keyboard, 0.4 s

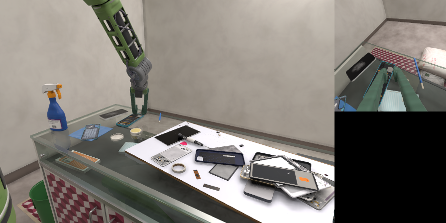R -150 363 1006, -13 76 64, 99 12 6, 20. Camera 421, -1 35 94, 100 2 0

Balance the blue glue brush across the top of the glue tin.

> d83 f5 w23 k2 e3 l5
